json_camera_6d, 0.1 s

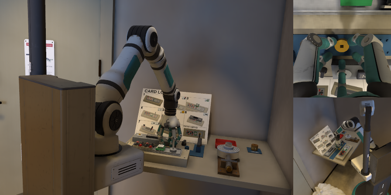R 112 232 1407, -5 98 18, -37 -19 91, 49, tips 0 -32 147, 31 -10 146, 19 26 147, -19 26 146, -31 -10 147. Base. Camera 528, 5 -98 -19
{"arm": {"position": [0.112, 0.232, 1.407], "rotation": [-0.929, 0.023, -0.369, -0.366, -0.188, 0.911], "gripper": 0.049, "thumb": [0.000, -0.032, 0.147], "index": [0.031, -0.010, 0.146], "middle": [0.019, 0.026, 0.147], "ring": [-0.019, 0.026, 0.146], "little": [-0.031, -0.010, 0.147]}, "base": [0.000, 0.000, 0.000]}

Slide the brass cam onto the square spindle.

{"arm": {"position": [0.112, 0.243, 1.408], "rotation": [-0.923, 0.026, -0.384, -0.382, -0.186, 0.905], "gripper": 0.049, "thumb": [0.000, -0.032, 0.147], "index": [0.031, -0.010, 0.146], "middle": [0.019, 0.027, 0.147], "ring": [-0.019, 0.026, 0.146], "little": [-0.031, -0.010, 0.147]}, "base": [0.000, 0.000, 0.000]}
